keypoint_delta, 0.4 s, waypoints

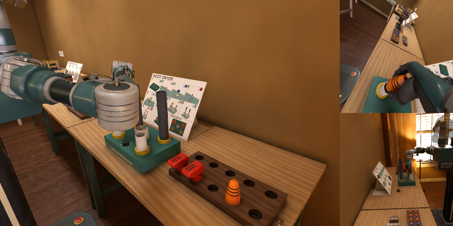R -259 320 831, -6 100 -4, -46 1 89, 34, tips 15 20 124, 24 69 125, 6 69 125, -10 43 56, -22 42 51. Base. Camera 498, -2 37 93, 100 5 0

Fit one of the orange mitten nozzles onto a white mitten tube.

R499510500494499513508499487t502522495i499489497m500489496r500500500l501499501 B500500500
